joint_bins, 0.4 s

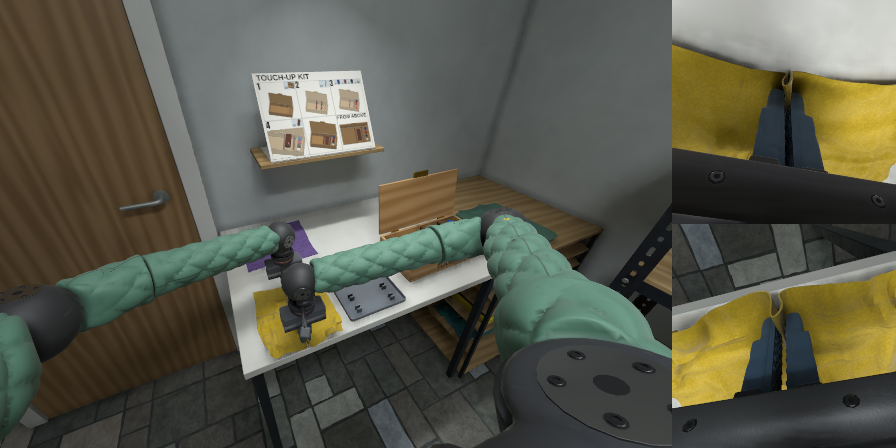R joints 64 60 -88 127 66 -81 80, 564 -254 16, 0 1 -100, 20 98 0, 6. L joints 79 -4 -100 70 82 -77 -116, 761 -296 16, 0 0 -100, -21 -98 0, 2. Torso joints 702. Base. Head -35 32. Camera 137 -58 682, 69 -48 -54, -57 -82 0

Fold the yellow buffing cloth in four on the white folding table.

135 126 134 135 136 116 133 2 134 134 134 139 131 121 133 0 128 128 128 128 128 128
